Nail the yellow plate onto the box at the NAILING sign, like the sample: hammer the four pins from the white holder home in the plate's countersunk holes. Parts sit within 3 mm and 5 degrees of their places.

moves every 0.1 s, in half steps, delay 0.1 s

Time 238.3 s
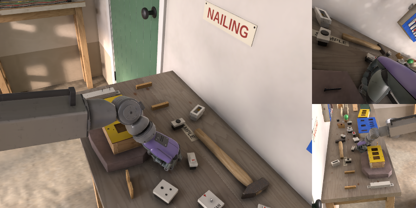C538 R511653368500600500598500479000t518541602i520552602m505529584r492530570l482528565e461599360

hold
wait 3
Rt500498501i499504501m501507503r499501507l500503504
Rt500495502i499507502m500507506
Rt500493502i499509502m500506502r499502507
Rt500493502i499508502m500502500r500501503l501501502
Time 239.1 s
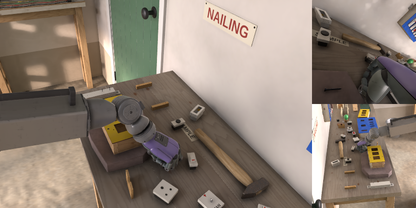C538 R511653368500600500598500479000t518539603i519556603m506535588r491531576l482531568e461599360

Rt500494502i499506502m501501499l500501502
Rt500496501i499505502
Rt500497501i499504502l500501501
Rl500501501
hold
Rt500499500i499501501m500500499
Rt500503498i500498499m500499497r500499497l501500499
Rt501505498i501496499m500498496r500499496l502499496
Rm500498496r500499496
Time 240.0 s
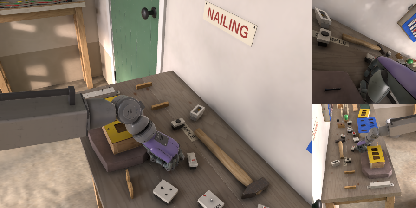C538 R511653368500600500598500479001t518533604i518561604m507536586r492531578l482532570e461599360

Rt500499501i500502501m500501502r500500501l500501502
Ri499504502l500501502
hold
Ri498504503l500500502
Rt500498501
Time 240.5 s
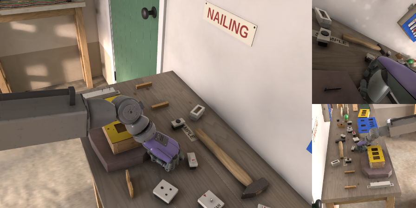C538 R511653368500600500598500479000t518535603i519560603m507536587r492531578l482532569e461599360

R501494498i499504503
R501486498
R501474498499502502500t500501500
R498462499t500501500i500500499
R498460499i501498499
R498468499
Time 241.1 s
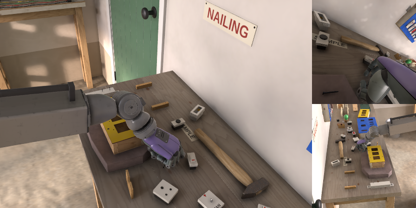C538 R511649369500600500598500478001t518534604i518564606m507537587r492531578l482532570e461595360

R498480499
R498488499
hold
hold
hold
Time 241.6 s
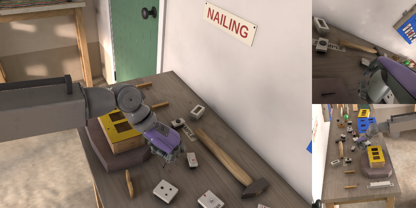C538 R511644369500600500598500478000t518534604i519562605m507537587r492531578l482532570e461591360

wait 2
R498508489500508500500t500501500i500498499
R494518480498516499500t500501499m500499499l500501500
R493524474498522499500t500503498i500495497m500499497r500500497l501500498
R491520477500520500500t500499500i500499500m499500500r499500500l500501500
R494514484500514500500t500500501l500500501
Ri500502501r500500501
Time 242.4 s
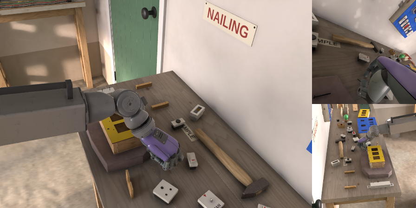C538 R510648365500600500594500466000t518536603i519558603m506536585r491531577l482532569e460595360

Rm500500501
hold
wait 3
R500502500
R500508500
R500512500
